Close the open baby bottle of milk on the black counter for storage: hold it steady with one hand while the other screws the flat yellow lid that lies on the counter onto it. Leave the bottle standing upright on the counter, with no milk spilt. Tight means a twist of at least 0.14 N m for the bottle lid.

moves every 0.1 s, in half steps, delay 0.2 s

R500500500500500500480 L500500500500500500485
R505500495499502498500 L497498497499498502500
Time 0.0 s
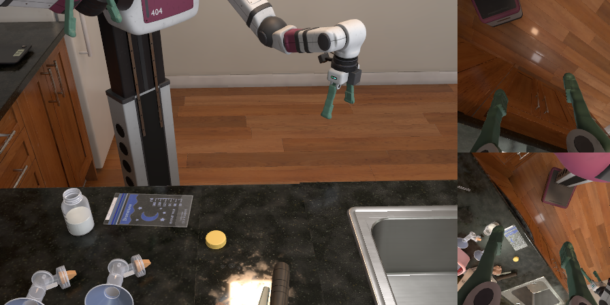C536 R422590489500600500570500571100e370561477 L571664522500600500570500571100e527623562

R512500484501506496500 L494496493499496504500
R523504464501514489500 L487492485499490511500
R534508443500522484500e498504499 L479486475497482518500
R539512423499528482500e506526486 L474484468494478522500
R536516413498532484500e523554469 L471482464494478524500
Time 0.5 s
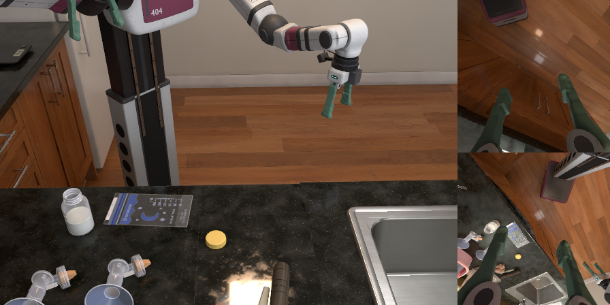C536 R426591484506600501575495566085e370561477 L569663520494600499566505575085e528621561

R532524412500534485500e523554469 L471482462495476526500
R525530412501536487500 L471482462495476526500
R517536412499536490500 L471480464493476527500
R510540414500536492500 L471480464492476525500
R499548415501538496500 L471480464492476525500
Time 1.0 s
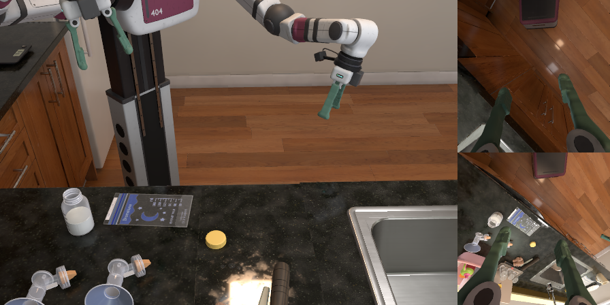C536 R434597460519598498590484539080e373572471 L561658510472595490545522587085e531612557

R492556417502538499500 L471480464495476526500
R484564421503538503500 L471480464495476526500
R478572427504536505500 L473480462492476525500
R470578436504536507500 L473482464492476525500
R462580444503536510500 L474480466494478524500
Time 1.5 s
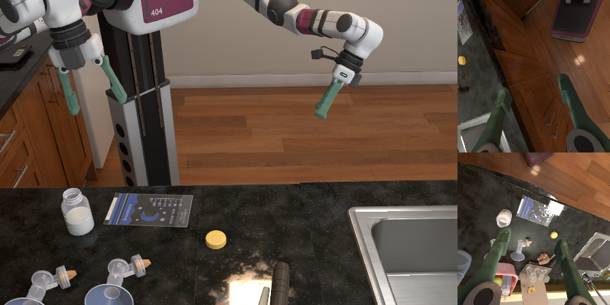C536 R432613438518598495598482505080e376584469 L553653500454585477516534592085e533604555

R456584452506534513500 L475482470494480522500
R452586461506532513500 L478484473495482520500
R453580472506528513500 L486490479497486513500
R457568481506522513500 L492492488498492509500
R468548490505516511500 L495498495497496505500
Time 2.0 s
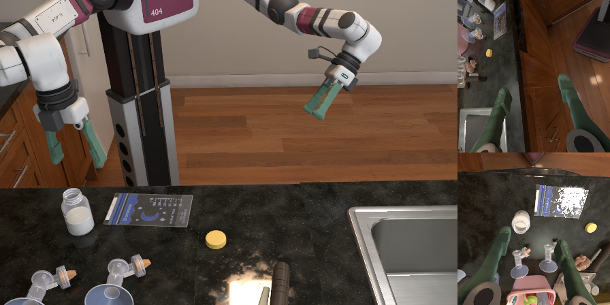C536 R420635424507600497596492474080e378595469 L547648491443573463491539591085e533603555

R481530497502510508500
R490514501 L501500502
R496506501499502502500
hold
hold
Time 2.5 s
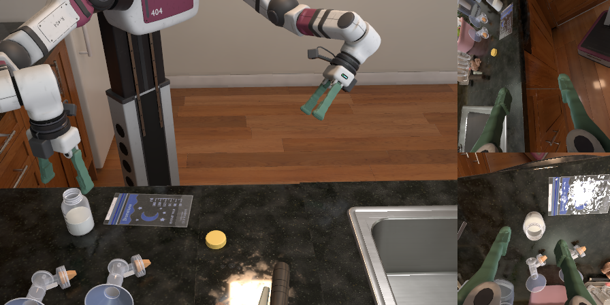C536 R414645422500600500593500463080e379600470 L546648490442571460487540591085e533604555

hold
R500512500
R501528502
R501550502
R501564502
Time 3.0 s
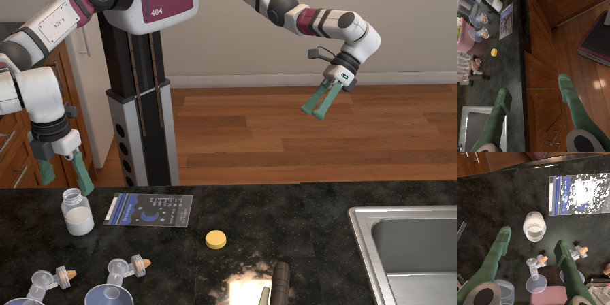C536 R414648422500600500593500463080e379601470 L546648490442571460487540591085e533604555

R501566502
R501554502500500500468
R501538502
R500524500
R500512500
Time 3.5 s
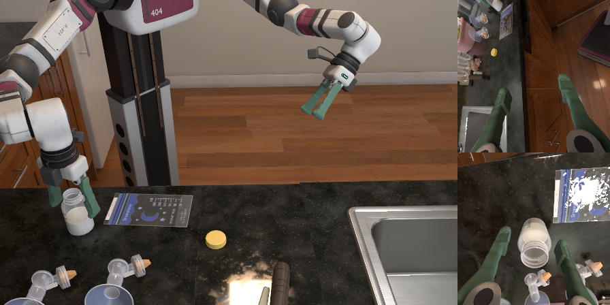C536 R414663423500600500593500463080e381609472 L546648490442571460487540591085e533604555

hold
hold
hold
hold
hold
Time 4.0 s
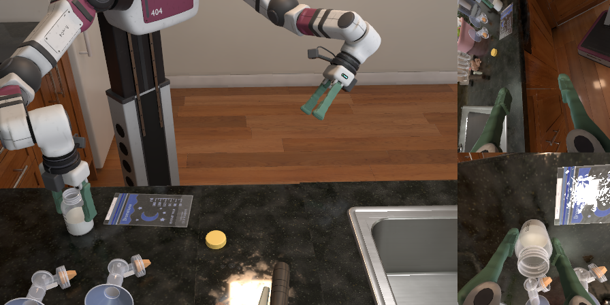C536 R414665423500600500593500463054e381611472 L546648490442571460487540591085e533604555

R500498500500500500493
hold
hold
hold
hold
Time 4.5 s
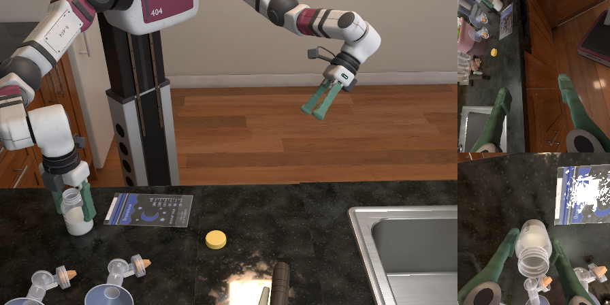C536 R414665423500600500593500463052e381611472 L546648490442571460487540591085e533604555

R501498502
hold
hold
hold
R500488500 L496498495499498504500
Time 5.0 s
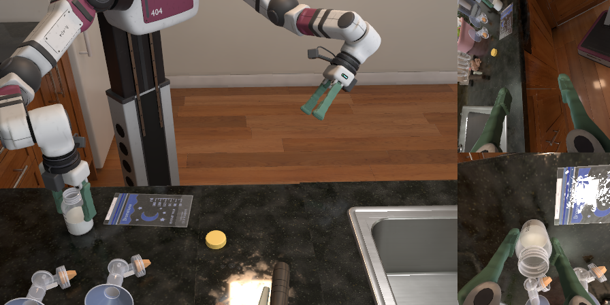C536 R414665423500600500593500463052e381611472 L546648490442571460487540591085e533604555

R500474500 L491494490498494509500
R506454500500504500500 L484488481497486513500
R516438500499508498500 L480484472495480520500
R542446493499520498500 L476480467494478524500
R566464490499530498500 L473480464494478524500
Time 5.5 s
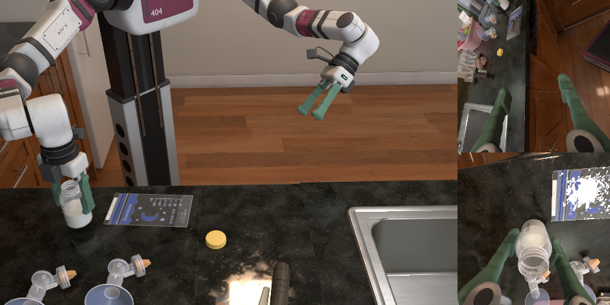C536 R415658422500600500592500461052e381608471 L543646486440566455477540589085e533606556

R578476489500534500500 L475482461494476524500
R578480489499536498500 L477482461495476526500
R579480495499536498500 L475480463493476527500
R579480499498536499500 L473478464492476525500
R579480501497536497500 L474478466492476525500
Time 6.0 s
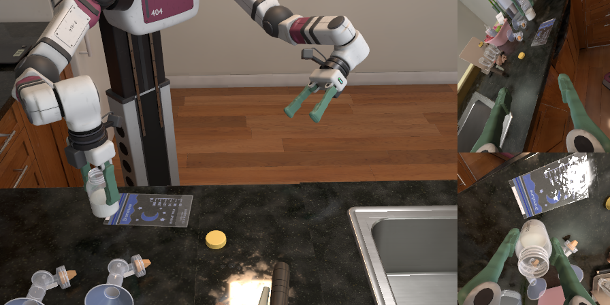C536 R433649420501600499577499436052e394607466 L537641476438549439449535579085e530613557

R580482505499536496500 L474480466493476527500
R581482507499536496500 L475480463495476526500
R581482509499536498500 L475480463494476524500
R580480513499536498500 L478480465494476524500
R581480517499536496500 L478482467494476524500
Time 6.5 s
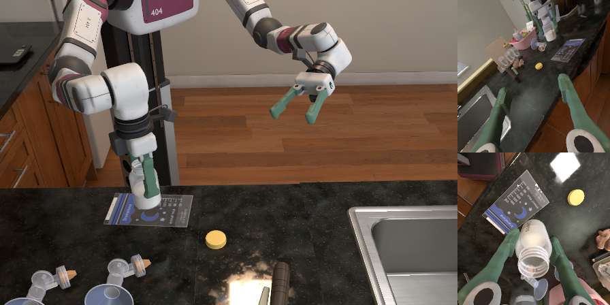C536 R455644420503600498550497414052e412606463 L529635466444531423426524563085e524622559

R580480519499536496500 L479482470493480521500
R581480523499536496500 L482484478494484516500
R582480525499536496500 L489490484497488511500
R581482530499536496500 L495496491498492507500
R582482533501536496500 L497498497
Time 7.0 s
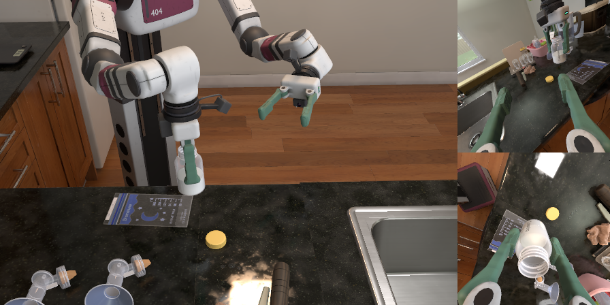C536 R478639425504600497518496402052e431603464 L524630458455517412412510547085e515628558

R580480536501536496500
R580480540501536498500
R578480543501536498500
R574480544501536496500
R569482545499534496500
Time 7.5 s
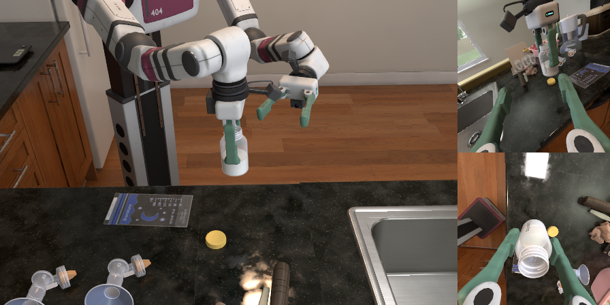C536 R500635435505600496483497401052e448596469 L523630457457515411411509545085e513629558

R559484540499528496500
R546486533501522496500
R531490523501516498500
R518496514499510498500
R508498506
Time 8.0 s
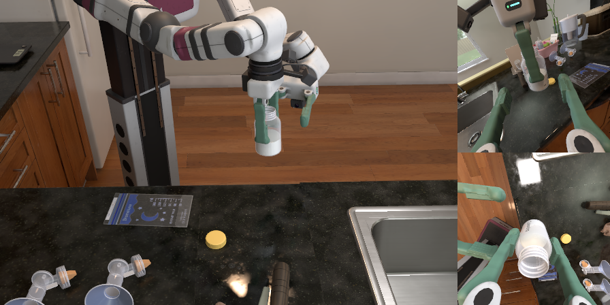C536 R516631445507600495458498409052e460588476 L523630457457515411411509545085e513629558

hold
R498498501502500499500
hold
hold
L496502493
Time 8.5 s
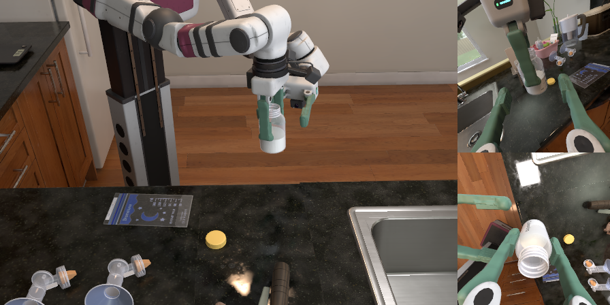C536 R518630446507600495455498411052e462587478 L523630457457516411411509545085e513629558

L490504480
L481506462
L476506451
L476506453
L481506460500500500460
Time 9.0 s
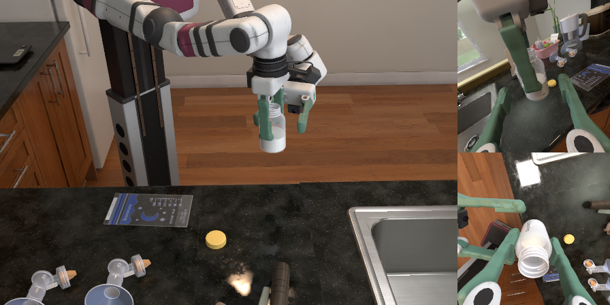C536 R518630446507600494455498411052e462587478 L520631451457515411411509545085e512626554

L486504473
L491502484
hold
hold
hold
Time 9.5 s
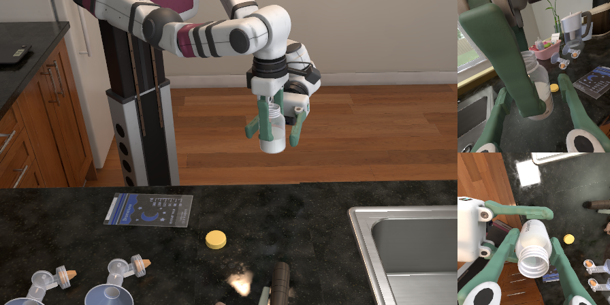C536 R518630446507600495455498411052e462587478 L516633443457515411411509545082e512616547

hold
L500500500
hold
hold
R500500500500500500514
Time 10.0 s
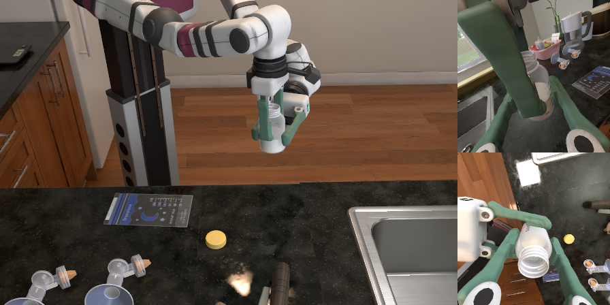C536 R518630446507600495455498411052e462587478 L516633443457515411411509545051e513615547

hold
R500498500
L501498502500500500494
hold
hold
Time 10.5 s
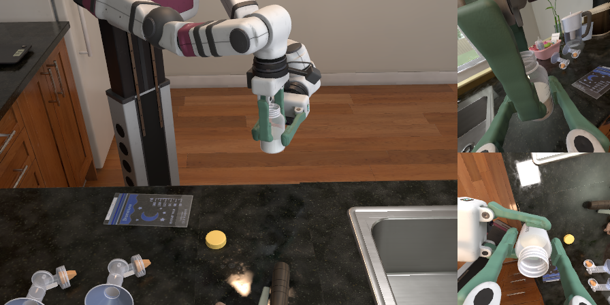C536 R518630446507600495455498411063e462586478 L516633443457515411411509545049e513615547

R499498502500500500506 L498500501
R499486502
R499466502
R495436504
R490416501498502501490
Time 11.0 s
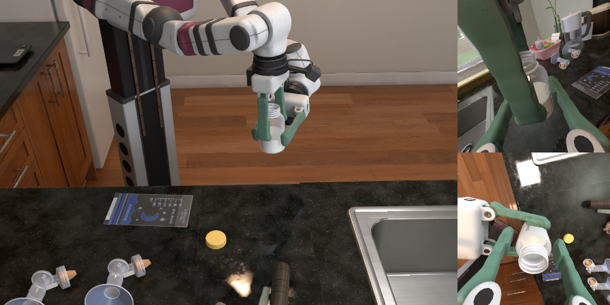C536 R518628446507600495455498411072e462586478 L516633443457515411411509545049e512615547

R473426476495510495500
R452452447492520492500
R436482424489528489500 L499500498
R430508418487530485500
R434538425490528486500
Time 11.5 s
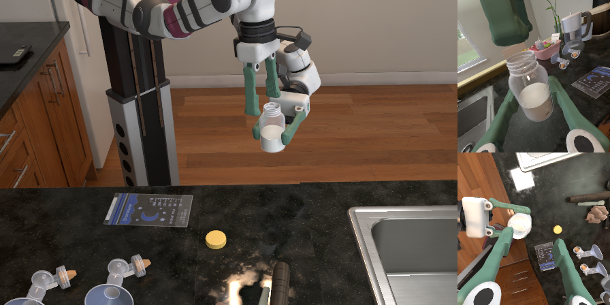C536 R511611439511599489446496416071e458580474 L517633443457515411411509545049e512615547

R442564439490524488500
R452584455491520490500
R461594465493516491500
R467598472496512493500
R470600475496510493500
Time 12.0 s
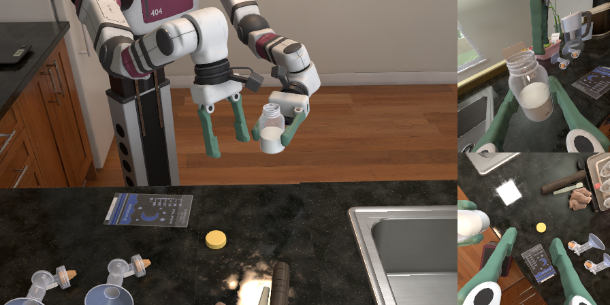C536 R494627422518595476427497432062e440597466 L516633443457515411411509545049e513615547

R473600476496510493500
R476594482496508495500
R480578487496506495500
R485560490497504497500
R490540494498504499500
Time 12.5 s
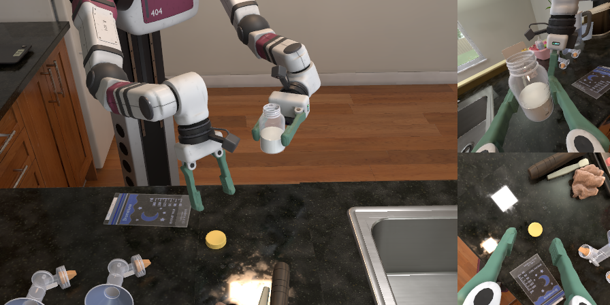C536 R487653415521594472421499438062e430613468 L516633443457515411411509545049e513615547

R495524497
R498510499
hold
hold
R502508499
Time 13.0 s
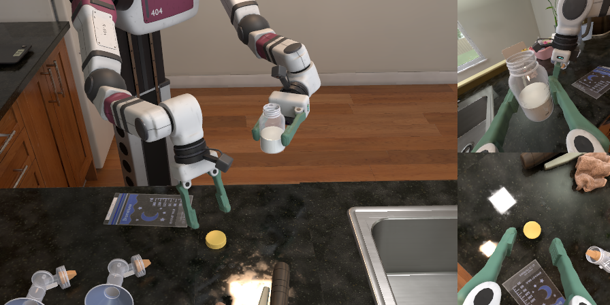C536 R485661414522593470420500440062e428617470 L516633443457515411411509545049e513615547

R505520496
R510534491
R513544488
R512542490
R509532493499500498478
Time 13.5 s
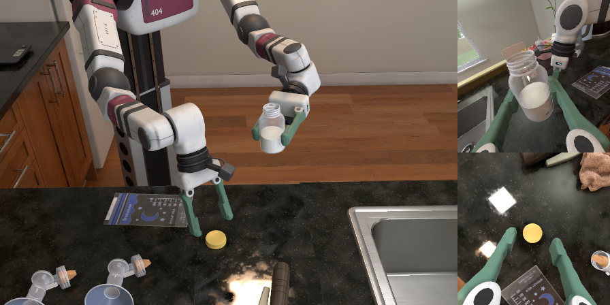C536 R486667412522593470420499440062e430617470 L516633443457515411411509545049e513615547

R505522495
R503514495
hold
hold
hold
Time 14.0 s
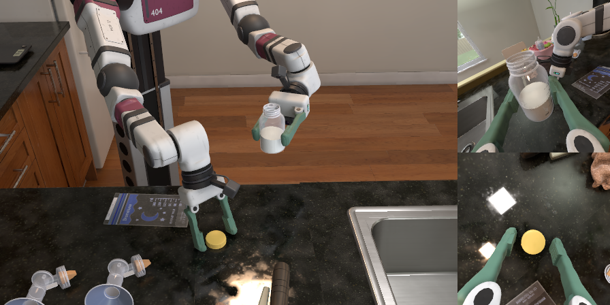C536 R488674410522593470420500440061e435614470 L516633443457515411411509545049e513615547

hold
hold
hold
R496500507505500503500
R490502517510500508500
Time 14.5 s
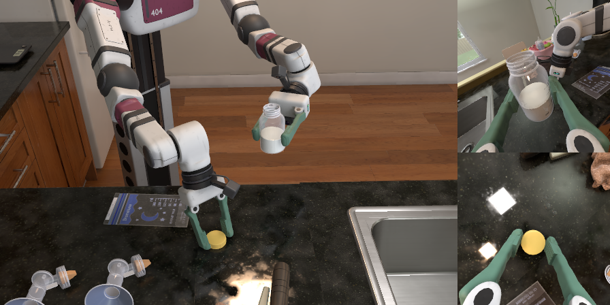C536 R488674410522593470420500440041e435614470 L516633443457515411411509545049e513615547

R482502526514500513500
R476504534519500516500
R475504538521500517500
R474506540523500516500
R475506538523500516500
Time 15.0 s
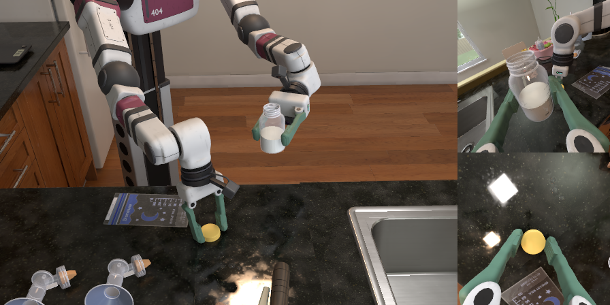C536 R484675417513597482420500440042e436613470 L516633443457515411411509545049e513615547

R477506536521500515494
R483506528516500512500
R487506520510500508500
hold
hold
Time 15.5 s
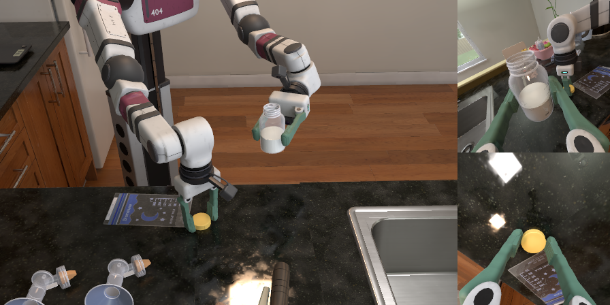C536 R479675425501600499420500440041e438609469 L516633443457515411411509545049e513615547

hold
hold
hold
hold
R498490501
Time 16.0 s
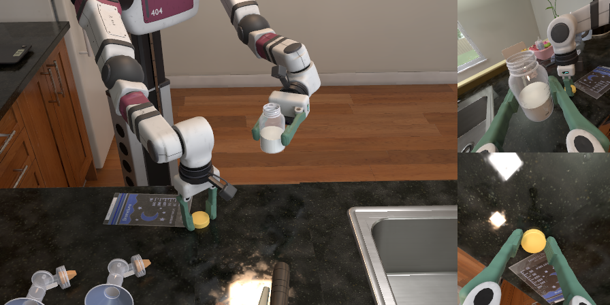C536 R479675426500600500420500440041e438609469 L516633443457515411411509545049e513615547

R499472502
R504440501500494500500
R507418502500486500500
R514414505500476500500
R519422507502468499500
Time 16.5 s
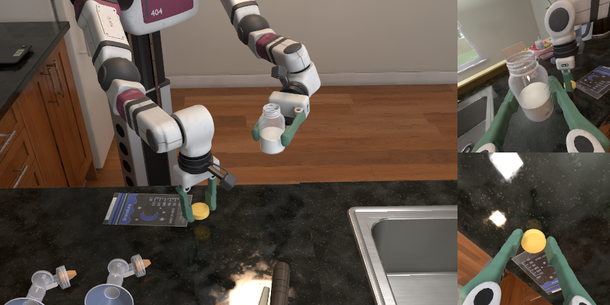C536 R479666426500600500422500438040e437610469 L516633442457515411411509545049e513615547

R521428507502464501500
R522432506500462500500 L500500500
R522438506500464500500
R521440507500464500500
R519442507500464500500
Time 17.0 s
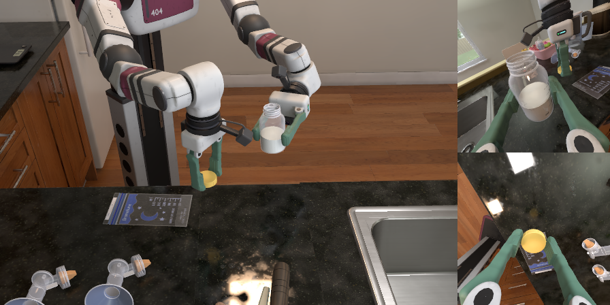C536 R484646427501600500445500416040e439602467 L516633443457515411411509545049e513615547

R519446507499464498500
R521450507499464498500
R521452507500464500500
R519456509500464500500
R519458509499464498500
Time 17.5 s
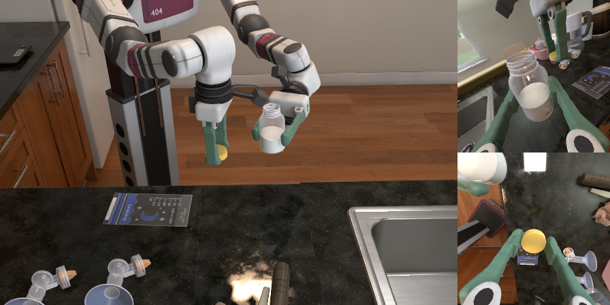C536 R490631429501600500477501403040e444592467 L516633443457515411411509545049e513615547

R519462509499462498500
R519464509498462499500
R517468510498464499500
R517472510498464501500
R518476512498464501500
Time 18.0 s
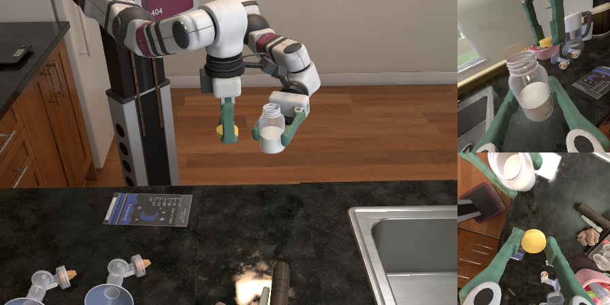C536 R495620431502600500513499401040e449583468 L516633443457515411411509545049e513615547

R518478512498464499500
R518480512498464499500
R516484512498464499500
R516486512498464499500
R516490512498464501500
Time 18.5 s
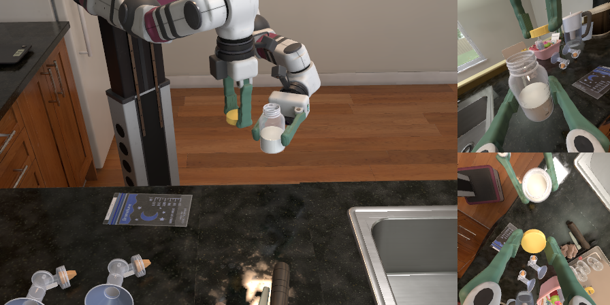C536 R500614434503600499546497411040e453577470 L516633443457515411411509545049e513615547

R516494512498464501500
R516494512498464499500
R516496512498464499500
R514498513498464501500
R514500513496464501500
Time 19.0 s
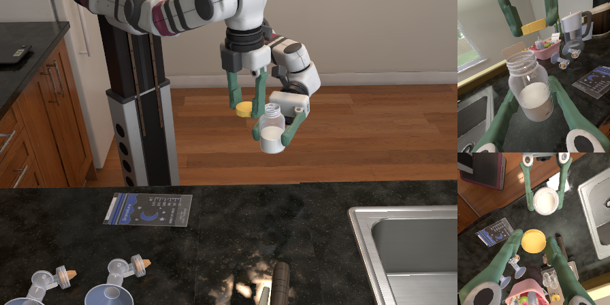C536 R505612437504600498573495432040e455575472 L516633443457515411411509545049e513615547

R516500514496464501500
R516500514498464501500
R514498515498464501500
R514498515498462499500
R514500515498462499500
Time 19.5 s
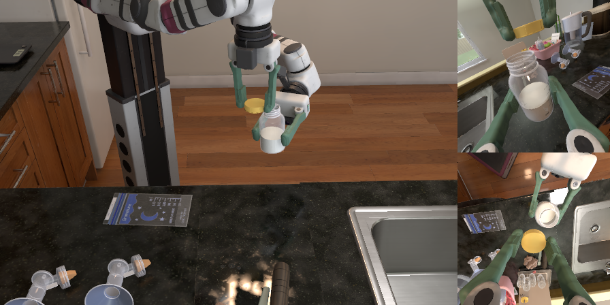C536 R509612441504600497592495461040e458575474 L516633443457515411411509545049e513615547

R514500513498464501500
R514502513496464501500
R516502514496466501500
R514504515496466501500
R511504511498470499500
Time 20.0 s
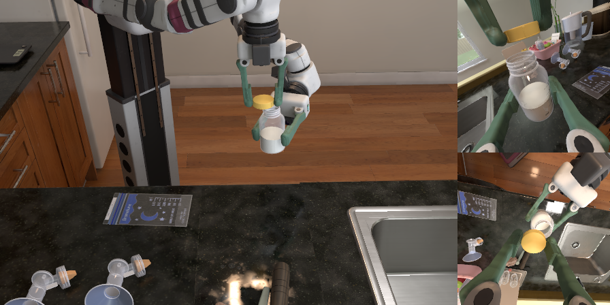C536 R513612444506600495600494496040e460576476 L516633443457515411411509545049e513615547

R509506510498474501500
R508504508498478501500
R508502506498484501500
R504502505500490500500
R501500504500494500500
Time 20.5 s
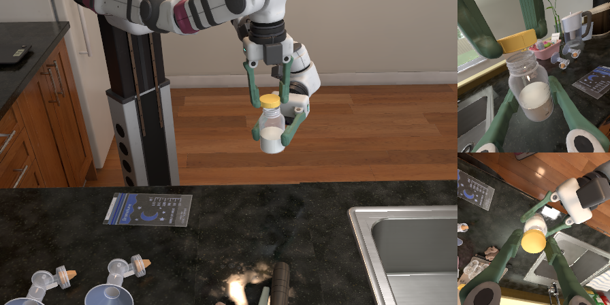C536 R516614447507600495598495521040e462577477 L516633443457515411411509545049e513615547

hold
R500500500
hold
hold
R501504502
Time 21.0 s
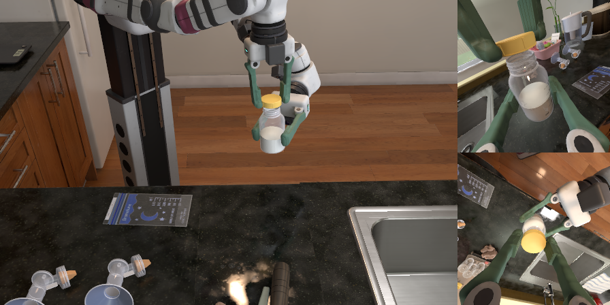C536 R517614447507600495597495525040e462577477 L516633443457515411411509545049e513615547

R501508502
R500512500
R500512500
R500510500
R500508500500504500500
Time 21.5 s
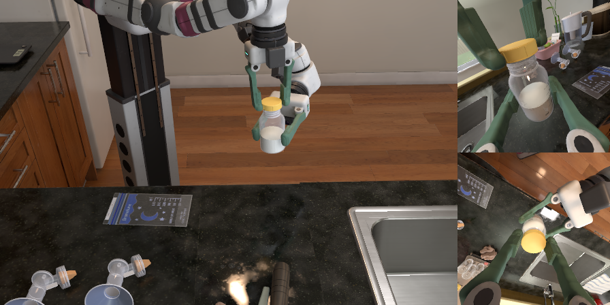C536 R517616447507600495597495525040e462578477 L516633443457515411411509545049e513615547

R500504500501522498500
R500502500503546497500
R500500500505576496500
R500500500505598495500
R500500500507606494500
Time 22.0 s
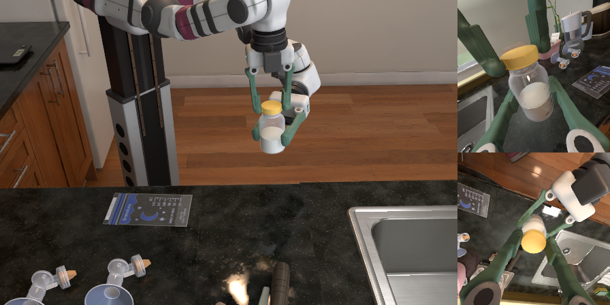C536 R517618447507600495600493500040e462580477 L516633443457516411411509545049e513615547

R502500499507608494500
R502500499507608494500
R500500500507608494500
R500500500507608494500
R499500498507608494500
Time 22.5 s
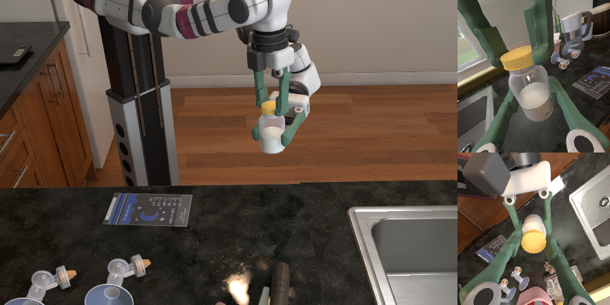C536 R517618447507600495553492416040e462579478 L516633443457515411411508545049e513615547

R499500498507608494500
R499500498507608494500
R499500498507608494500
R499500498507608494500
R498500501507608494500
